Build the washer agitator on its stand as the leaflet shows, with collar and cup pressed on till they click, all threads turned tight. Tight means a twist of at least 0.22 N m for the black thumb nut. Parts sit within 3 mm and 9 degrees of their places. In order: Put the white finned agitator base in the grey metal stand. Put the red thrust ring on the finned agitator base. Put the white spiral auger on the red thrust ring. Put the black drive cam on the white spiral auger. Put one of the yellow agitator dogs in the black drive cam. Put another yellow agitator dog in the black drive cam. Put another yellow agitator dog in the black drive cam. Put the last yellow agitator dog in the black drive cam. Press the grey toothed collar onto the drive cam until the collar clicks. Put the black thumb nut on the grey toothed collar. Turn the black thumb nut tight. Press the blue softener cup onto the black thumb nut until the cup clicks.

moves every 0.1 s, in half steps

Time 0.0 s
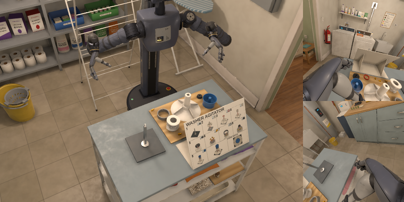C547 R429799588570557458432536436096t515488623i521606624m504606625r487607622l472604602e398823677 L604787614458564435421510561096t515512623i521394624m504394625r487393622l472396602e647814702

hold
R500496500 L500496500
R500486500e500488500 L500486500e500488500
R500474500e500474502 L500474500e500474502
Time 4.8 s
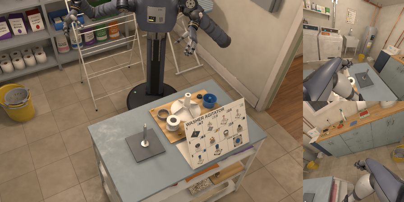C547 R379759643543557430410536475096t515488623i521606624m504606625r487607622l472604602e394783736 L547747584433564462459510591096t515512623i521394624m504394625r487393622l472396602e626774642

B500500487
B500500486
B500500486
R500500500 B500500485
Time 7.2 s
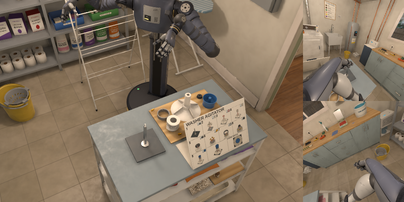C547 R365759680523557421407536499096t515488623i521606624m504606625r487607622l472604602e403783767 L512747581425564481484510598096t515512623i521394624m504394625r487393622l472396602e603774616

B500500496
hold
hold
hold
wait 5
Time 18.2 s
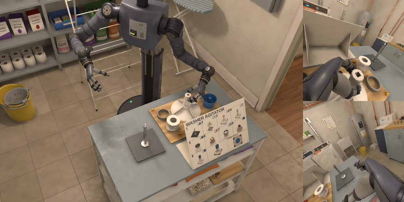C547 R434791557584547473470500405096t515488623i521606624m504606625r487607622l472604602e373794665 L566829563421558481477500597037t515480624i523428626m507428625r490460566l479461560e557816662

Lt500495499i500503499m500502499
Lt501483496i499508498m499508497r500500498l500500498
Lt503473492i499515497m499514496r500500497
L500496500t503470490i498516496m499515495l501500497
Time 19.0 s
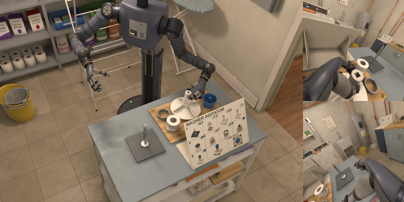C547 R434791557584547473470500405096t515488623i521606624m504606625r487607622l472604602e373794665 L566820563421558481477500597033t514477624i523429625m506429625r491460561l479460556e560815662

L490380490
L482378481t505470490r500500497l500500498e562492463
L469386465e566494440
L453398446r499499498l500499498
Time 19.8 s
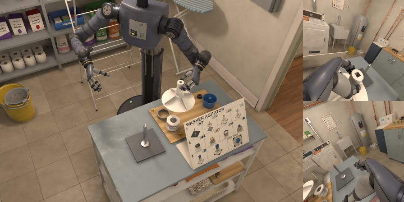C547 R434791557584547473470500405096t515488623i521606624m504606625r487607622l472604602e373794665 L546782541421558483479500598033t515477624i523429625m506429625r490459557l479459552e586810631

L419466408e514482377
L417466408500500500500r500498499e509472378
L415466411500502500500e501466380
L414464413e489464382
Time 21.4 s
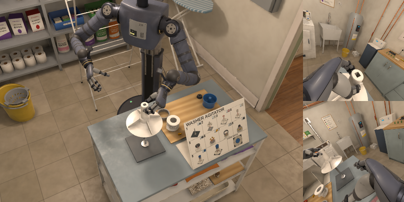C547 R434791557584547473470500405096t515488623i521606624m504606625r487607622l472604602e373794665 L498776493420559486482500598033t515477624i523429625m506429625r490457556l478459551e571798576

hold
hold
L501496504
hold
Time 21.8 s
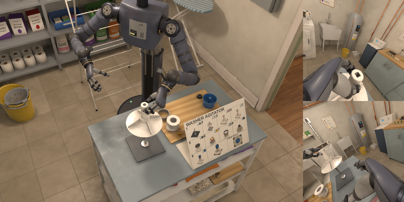C547 R434791557584547473470500405096t515488623i521606624m504606625r487607622l472604602e373794665 L497776494420559486482500598033t515477624i523429625m506429625r490457556l478459551e571798576

hold
hold
L502512498
L503526495
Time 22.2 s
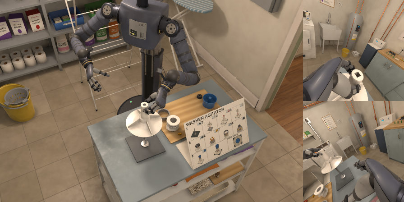C547 R434791557584547473470500405096t515488623i521606624m504606625r487607622l472604602e373794665 L498777493420558485482500598033t515477624i523429625m506429625r490457556l478459551e571799576

L504532497500500498500
L502528500
L500522502
L500518502
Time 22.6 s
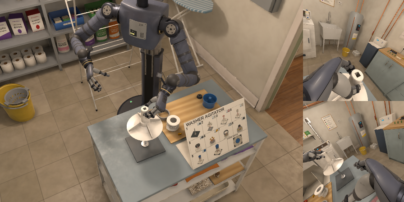C547 R434791557584547473470500405096t515488623i521606624m504606625r487607622l472604602e373794665 L498784493421559486482500598033t515477624i523429625m506429625r490457556l478459551e571801579

L500524502
L500538502
L500558502
L500574500
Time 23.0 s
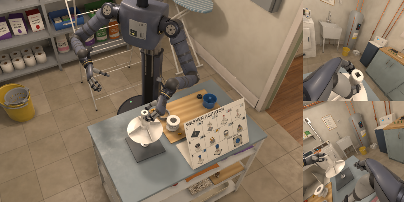C547 R434791557584547473470500405096t515488623i521606624m504606625r487607622l472604602e373794665 L498793493421559485482500598033t515477624i523429625m506429625r490457556l478459551e571804583

L498584500
L498586502
L498588502
L498586500t506470490i498517495
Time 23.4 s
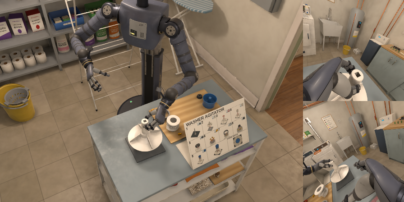C547 R434791557584547473470500405096t515488623i521606624m504606625r487607622l472604602e373794665 L498810493421559485482500598033t515477624i523429625m506429625r490457556l478459551e571809591

L498572502
L496554503
L496536503
L496524503t504477494i499513497m500511497
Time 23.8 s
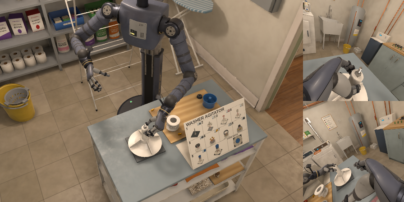C547 R434791557584547473470500405096t515488623i521606624m504606625r487607622l472604602e373794665 L498825493421559485482500598033t515477624i523429625m506429625r490457556l478459551e570811594

Lt501492498i500504499m500504499
L496498501t500501500i500499500m500499500
L496496501t500502500i500498500m500498500
Lt500503500i500497500m500497500
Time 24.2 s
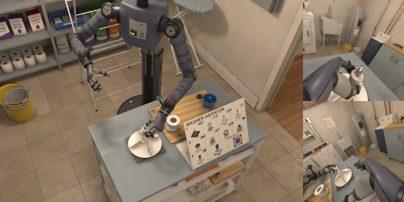C547 R434791557584547473470500405096t515488623i521606624m504606625r487607622l472604602e373794665 L498826493421559485482500598037t515479624i523427626m506427625r490457556l478459551e569812594

Lt501504500i500496500m500496500
Lt500507500i500494500m500493500r500502504l500501502
Lt500505500i500496500m500496500r500501504l500502505
Lr500502507l500501504
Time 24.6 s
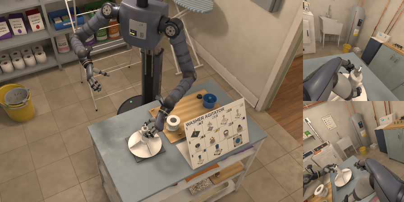C547 R434791557584547473470500405096t515488623i521606624m504606625r487607622l472604602e373794665 L497826493421559485482500598049t515485624i523422626m506420625r490459559l478460553e569812594

L502500500m500501500
L504500497r500500503l500500502
Lt500499500r500500502
L500500500r500500502
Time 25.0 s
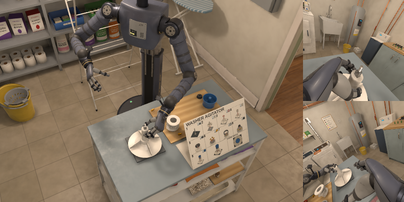C547 R434791557584547473470500405096t515488623i521606624m504606625r487607622l472604602e373794665 L498826492421559485482500598049t515486624i523421626m506421625r490459564l478460557e569811594

Ll501500502
Lr500500502
L509492502t500505500i500495500m500495500
L524482506l500501501
L547474513500496500500t500508500i500493500m500492500
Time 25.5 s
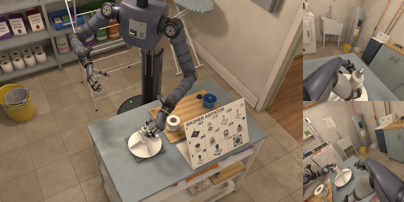C547 R434791557584547473470500405096t515488623i521606624m504606625r487607622l472604602e373794665 L499825493421559485482500598053t515487624i523419626m506419625r490459566l479460559e571811595

L572470523502488500500t500514500i500487500m500487500
L589480535504476499500t500520499i500480499m500480500
L598502550505460497500t500518499i500483499m500482500
L599520560507450495500
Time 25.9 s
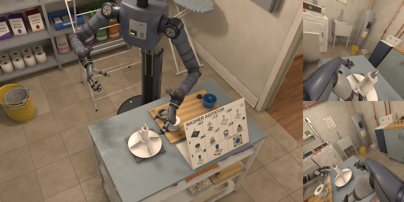C547 R434791557584547473470500405096t515488623i521606624m504606625r487607622l472604602e373794665 L519821500425561473464498593096t515508624i524397625m506398626r490460566l478461559e578812607

L602524561507446495500i500497499
L601526559507446495500
L603526557509444494500e456524588
L603526557509444494500
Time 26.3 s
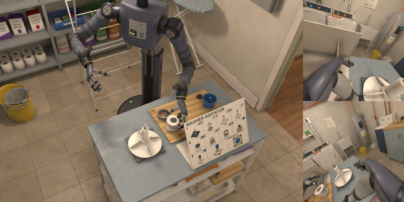C547 R434791557584547473470500405096t515488623i521606624m504606625r487607622l472604602e373794665 L541826512444565449431496572096t515512623i523398626m506394625r490460566l478461559e571819629

L601526559507446495500e460512567
L599526560507446496500e485500556
L599526558509444496500e507492544
L601526556509444494500e515486534
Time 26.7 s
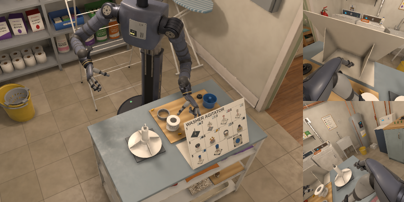C547 R434791557584547473470500405096t515488623i521606624m504606625r487607622l472604602e373794665 L564831524470570436408495538096t515512623i523398626m506394625r490460566l478461559e567819641

L600526554507444495500e515488526
L600526554507444495500e509492516
L600530554509446494500e504498507
L582542543507452496500e504500497
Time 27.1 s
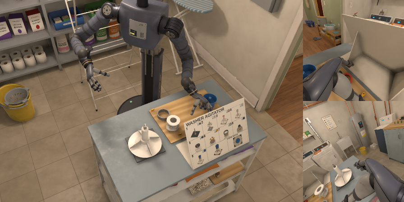C547 R434791557584547473470500405096t515488623i521606624m504606625r487607622l472604602e373794665 L588837535499574433400498499096t515512623i523398626m506394625r490460566l478461559e570817646

L552564524505462497500e494506489
L526568507505474497500e480510483
L510554500504486499500e478510484
L502532498502492500500e486508491
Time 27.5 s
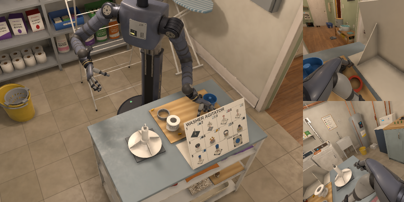C547 R434791557584547473470500405096t515488623i521606624m504606625r487607622l472604602e373794665 L596850538514576437402500478096t515512623i523398626m506394625r490460566l478461559e568818643

hold
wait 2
L500500500
hold
hold
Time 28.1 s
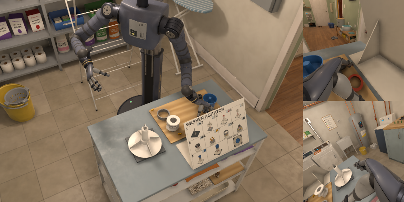C547 R434791557584547473470500405096t515488623i521606624m504606625r487607622l472604602e373794665 L596851538515577437403500477096t515512623i523398626m506394625r490460566l478461559e567819643

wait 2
Li499496499m500505500
Li497496498m499529496
Li494496498m499554476
Li493498499m500551458
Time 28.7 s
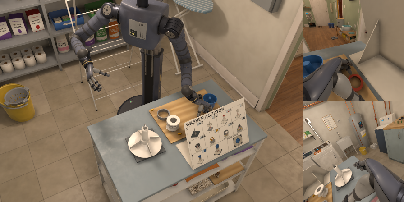C547 R434791557584547473470500405096t515488623i521606624m504606625r487607622l472604602e373794665 L596851538515577437403500477081t515512623i519394624m506438611r490460566l478461559e567819643

Lm500530456
Lm500508476
Lm501503490
Lm500501496
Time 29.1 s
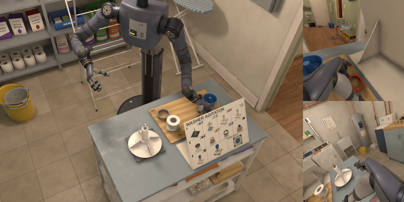C547 R434791557584547473470500405096t515488623i521606624m504606625r487607622l472604602e373794665 L596851538515577437403500477072t515512623i515394623m506456577r490460566l478461559e567819643

L500502500t500492501i500503501
L500512500t500490502i500505502
L502522498e510496500
L502528498t500494500i500507501e514496497
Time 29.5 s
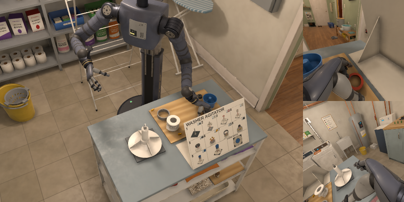C547 R434791557584547473470500405096t515488623i521606624m504606625r487607622l472604602e373794665 L596854538515576437403500477060t515503625i515399625m506456574r490460566l478461559e567819642

L502528498
L502520498t500497500i500502500
L500508498t500495500i500497499
L500504500t500495500i500496498
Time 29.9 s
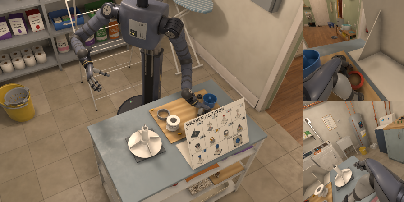C547 R434791557584547473470500405096t515488623i521606624m504606625r487607622l472604602e373794665 L596858537515576437403500477052t515499625i515407627m506456574r490460566l478461559e568819642

Li500496498
Lt499495500
Lt499495500i500491498
Lt499495500
L500500500500500500500t499495500
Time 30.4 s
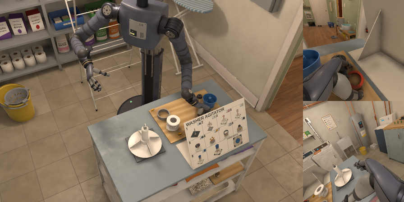C547 R434791557584547473470500405096t515488623i521606624m504606625r487607622l472604602e373794665 L596858537515576437403500477049t516494624i515403626m506456574r490460566l478461559e568819642

hold
Lt499496500
Lt499496500
hold
Lt499497500
Lt499497500
hold
Lt499502500
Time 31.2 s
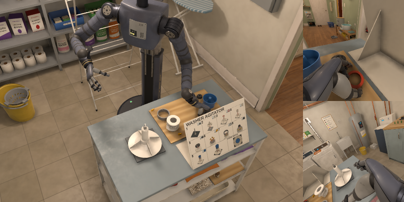C547 R434791557584547473470500405096t515488623i521606624m504606625r487607622l472604602e373794665 L596858537515576437403500477045t516487625i515399625m506456574r490460566l478461559e568819642

Lt499497500i500505501m500500499r500500499
Lt500492499i500510502m501500497r500500497l501499498
L500502500t500487498i500514502
Lt500488498i500508501m500500497r500500497l501499497
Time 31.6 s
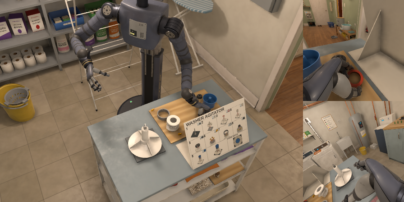C547 R434791557584547473470500405096t515488623i521606624m504606625r487607622l472604602e373794665 L596858537515576437403500477033t516482624i516412628m506456572r490459564l479461558e568819642

Lt500491499i500505500m500500497r500500497
Lt500491499m500500497l500500498
Lm500500497r500500497l500500498
Lt500490499m500500497l500500498
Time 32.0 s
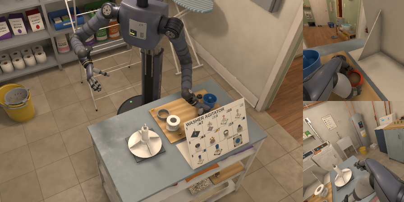C547 R434791557584547473470500405096t515488623i521606624m504606625r487607622l472604602e373794665 L596858537515576437403500477032t516481624i516413628m506456568r490460561l479460555e568819642

L500492500i500504499m500500497r500500497l500499498
L500472500500502500500
L491448494500506500500t500490498i500505499m500500497r499499497l500499498
L466430484500518500500e522492498
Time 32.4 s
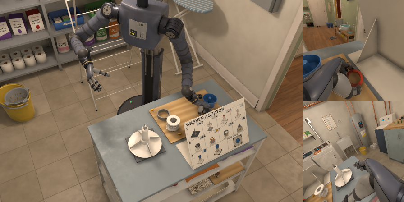C547 R434791557584547473470500405096t515488623i521606624m504606625r487607622l472604602e373794665 L594850536512577437402500480030t516480624i515412628m506456564r490459557l479459552e568818642

L440424473500528500500e527490493
L417432461500538500500t500490498i500509499m500499499r500499499l500499499e525492483
L401442452498546500500i500511500e523494471
L394444450498548500500t500490499r500498499e523494463
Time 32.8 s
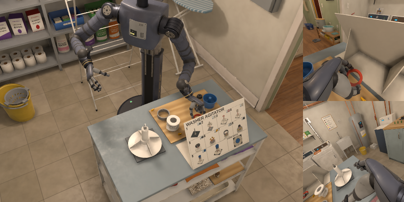C547 R434791557584547473470500405096t515488623i521606624m504606625r487607622l472604602e373794665 L578837529496576436400500506030t516478624i515412627m506455563r490458556l478458551e574817638

L395442452500548500500i501511500e521494451
L397444451500548500500t501489498e521492441
L396444449500548500500t501488498i501512500e517492433
L396444449500548502500e514490424
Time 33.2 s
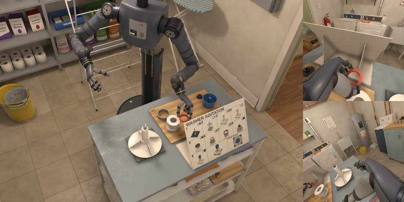C547 R434791557584547473470500405096t515488623i521606624m504606625r487607622l472604602e373794665 L551824518472577442410500544030t516479624i516412626m506455563r490457556l478458551e578815626

L396444449500548502500e510488418
L394444450498548500500e503484412
L394442450498548500500
L396442447500550500500
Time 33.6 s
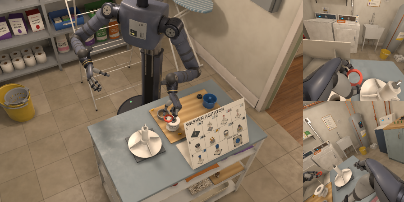C547 R434791557584547473470500405096t515488623i521606624m504606625r487607622l472604602e373794665 L527812507454577456431501573030t516478624i516412626m506455563r490457556l478458551e578812607

L396442447500550502500
L394442448500548502500
L398450449498546502500
L411470454498544502500
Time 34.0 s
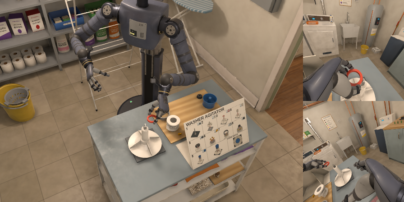C547 R434791557584547473470500405096t515488623i521606624m504606625r487607622l472604602e373794665 L507802498442577472457500590030t516478624i516412626m506455563r490457556l478458551e571806586

L434494464500538500500
L466518480500526500500
L491528494498512502500
L500520500498504502500
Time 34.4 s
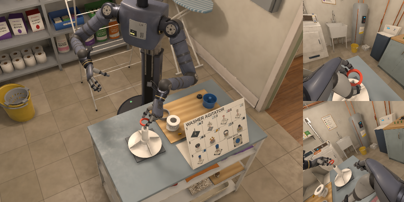C547 R434791557584547473470500405096t515488623i521606624m504606625r487607622l472604602e373794665 L497804494437576485477501597030t516478624i516412626m506455563r490457556l478458551e569804581

L502506500
Lt502487497
hold
L500508500504500499500e503494495
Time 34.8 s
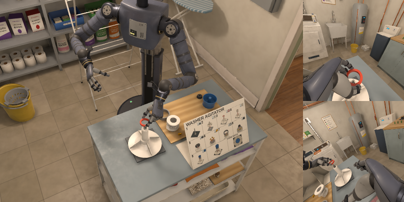C547 R434791557584547473470500405096t515488623i521606624m504606625r487607622l472604602e373794665 L497805494437576484477501597030t516478624i516412626m506455563r490457556l478458551e569804582

L500524500514500497500
L500540498518500497500
L498552498512500498500
L498552500
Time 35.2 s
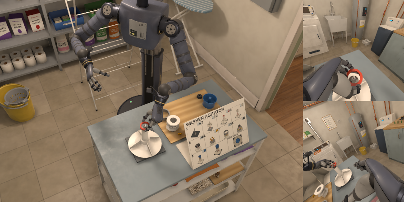C547 R434791557584547473470500405096t515488623i521606624m504606625r487607622l472604602e373794665 L497814494439579492477492597029t517478624i516412626m506455563r490457556l478458551e568804581

L500540502
L500530502
L500530502
L500540500
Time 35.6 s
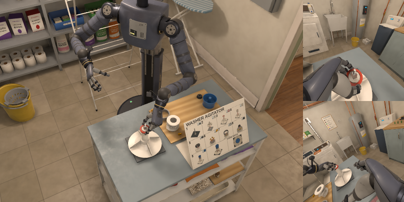C547 R434791557584547473470500405096t515488623i521606624m504606625r487607622l472604602e373794665 L497822494439579492477492597029t517478624i516412626m506455563r490457556l478458551e568806584

L500558500
L500572500
L500574500
L500566500
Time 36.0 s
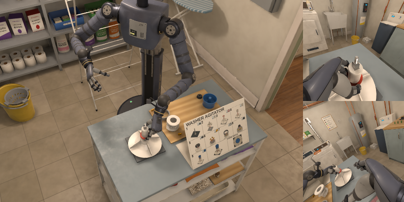C547 R434791557584547473470500405096t515488623i521606624m504606625r487607622l472604602e373794665 L497836494439579492477492597030t517478624i515412626m506455563r490457556l478458551e566809588

L500548502
L500528500t500493499i500508500
L500510500t500499500i500501500
Lt500501500i500499500
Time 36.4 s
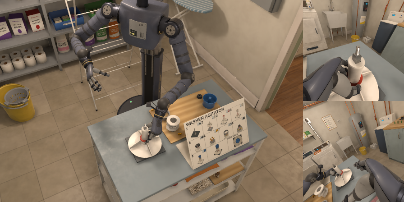C547 R434791557584547473470500405096t515488623i521606624m504606625r487607622l472604602e373794665 L497842494439579492477492597031t517479624i515411626m506455563r490457556l478458551e565811590

Lt500502500i500497500
L500498500t500503500
Lt500502500
Lt500507500i500499500m500501503r500502502l500501502
L506494501t499517500i500493499m500501506r500501504l500501503
L517480503i500494499m500500506r500503504l501502505
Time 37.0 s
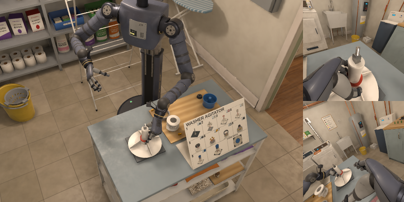C547 R434791557584547473470500405096t515488623i521606624m504606625r487607622l472604602e373794665 L497841494439579492477492597042t516488625i515407626m506456566r490458558l478459553e566811590

L532466508t499512500i500494500m500500506r500501505l500501503
L548452517500498502500t500514499i500491498m500500505r500500504e553482510
L567450532498496500500t500513499m500501504r500500504l500500502
L582464553496492501500r500500502
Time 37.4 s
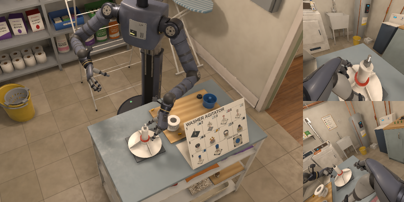C547 R434791557584547473470500405096t515488623i521606624m504606625r487607622l472604602e373794665 L508832498439579490475493597066t515507624i515396624m506456573r490459563l478460556e576807593

L589478568496490501500i500500501r500500502
L590484574494490501500m500500501r500500502l500500501
L590486574494488501500
L592486574494488501500l501500501
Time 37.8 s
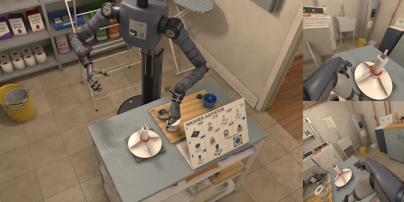C547 R434791557584547473470500405096t515488623i521606624m504606625r487607622l472604602e373794665 L528828513440578482467496594069t515511623i515397625m506457574r490460566l478460558e592804612

L585492569496490501500
L566508556496492501500
L544524536496492501500l500501501
L519532515
